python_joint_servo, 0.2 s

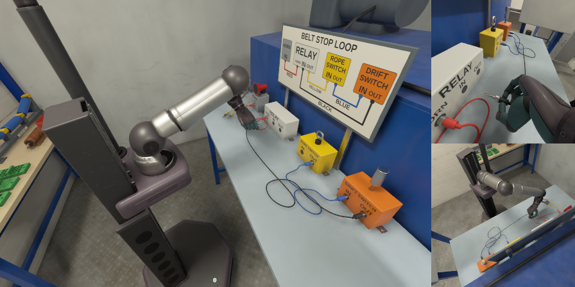R joints 8 72 54 81 90 -96 5, 605 71 40, 41 -15 -90, -35 -94 0, 2, tips 18 34 106, 18 57 108, 6 45 62, -10 43 56, -22 42 51. Torso joints 725. Base. Camera 0 -566 652, 37 69 -62, 83 -55 -11
arm.servo_j([0.142, 1.264, 0.944, 1.406, 1.565, -1.668, 0.079])
arm.gripper.move(0.002)
arm.move_thumb(0.018, 0.034, 0.106)
arm.move_index(0.018, 0.057, 0.108)
arm.move_middle(0.006, 0.045, 0.062)
arm.move_ring(-0.010, 0.043, 0.056)
arm.move_little(-0.022, 0.042, 0.051)
torso.move(0.725)
base.move(0.000, 0.000, 0.000)

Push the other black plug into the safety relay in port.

arm.servo_j([0.132, 1.308, 0.931, 1.268, 1.570, -1.656, -0.037])
arm.gripper.move(0.000)
arm.move_thumb(0.019, 0.041, 0.103)
arm.move_index(0.019, 0.051, 0.104)
arm.move_ring(-0.010, 0.043, 0.055)
arm.move_little(-0.021, 0.042, 0.051)
